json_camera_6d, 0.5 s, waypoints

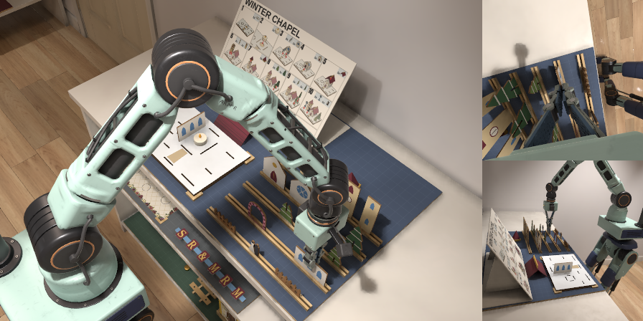R 159 220 1131, -1 64 77, -75 50 -43, 3. Base. Camera 1914, 0 -64 -77
{"arm": {"position": [0.159, 0.220, 1.131], "rotation": [0.661, 0.579, -0.478, -0.751, 0.504, -0.427], "gripper": 0.003}, "base": [0.000, 0.000, 0.000]}

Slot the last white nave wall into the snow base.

{"arm": {"position": [0.159, 0.207, 1.116], "rotation": [0.661, 0.579, -0.478, -0.751, 0.505, -0.427], "gripper": 0.000}, "base": [0.000, 0.000, 0.000]}
